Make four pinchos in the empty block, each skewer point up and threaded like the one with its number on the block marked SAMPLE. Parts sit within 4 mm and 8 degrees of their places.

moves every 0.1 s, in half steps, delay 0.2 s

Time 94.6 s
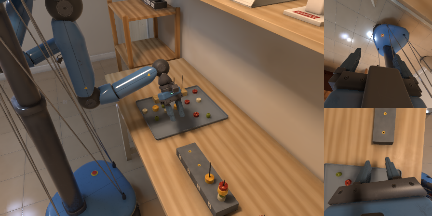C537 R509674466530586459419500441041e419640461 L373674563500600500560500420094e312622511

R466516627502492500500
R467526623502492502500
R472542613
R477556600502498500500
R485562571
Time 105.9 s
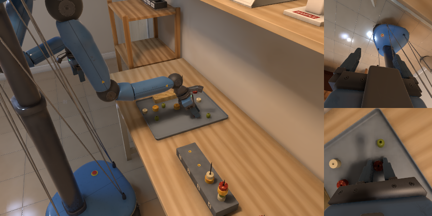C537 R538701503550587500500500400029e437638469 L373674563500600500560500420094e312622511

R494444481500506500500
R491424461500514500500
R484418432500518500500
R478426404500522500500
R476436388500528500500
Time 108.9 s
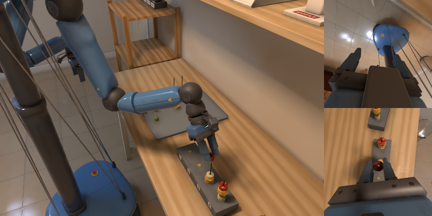C537 R536663394530587460420500440029e448635448 L373674563500600500560500420094e312622511

R500516500
R500522500
R500538500
R500552500
R500560500
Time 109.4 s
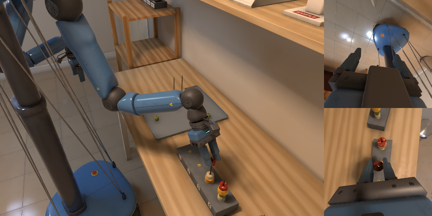C537 R537668393530587460420500440029e448635448 L373674563500600500560500420094e312622511

R500556500500500500513
R500538500
R500518500
hold
hold
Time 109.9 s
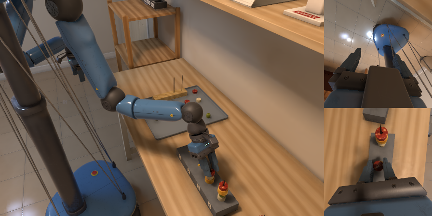C537 R537681393530587460420500440033e447635448 L373674563500600500560500420094e312622511

hold
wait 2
R493490509
R487480521
R480470544500498500500
R477464570500494500500
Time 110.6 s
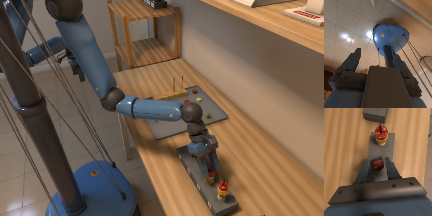C537 R537681394530587460420500440042e446636449 L373674563500600500560500420094e312622511

R486466595500484500500
R498474615500474500494
R507486624500466500500
R512494627500462500500
R518500627500462500500
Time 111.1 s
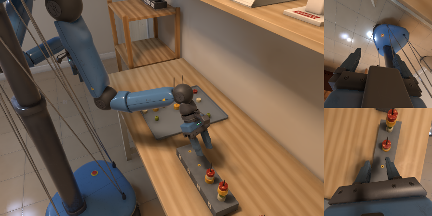C537 R533672415535586464427500431042e437638456 L373674563500600500560500420094e312622511

R522502628502464500500
R523506626502466500500
R525510626502466500500
R527514626500468500500
R527518624500468500500
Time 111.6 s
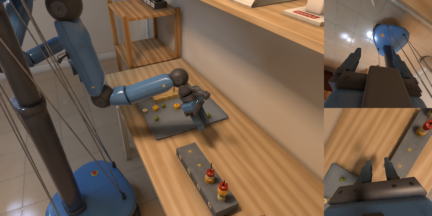C537 R537672450545586477455500411036e433639461 L373674563500600500560500420094e312622511

R527526622502470500500
R528536618502474500500
R529546604502478500500
R529554588502482500500
R527556562500486500500
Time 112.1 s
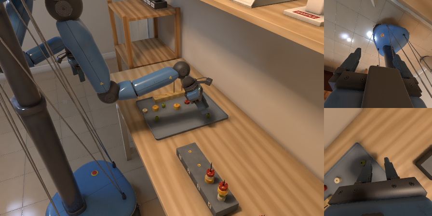C537 R545678483549587490481500402036e440638467 L373674563500600500560500420094e312622511

R520552537500488500500
R514538518
R507524505
R504510500
hold
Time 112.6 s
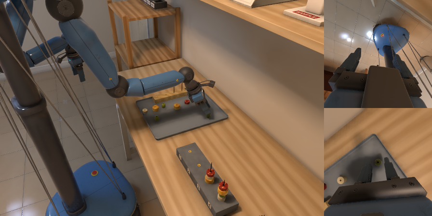C537 R550692498549587496493499400036e447635472 L373674563500600500560500420094e312622511

hold
R498502500
R500506500
R502508498
R504510499
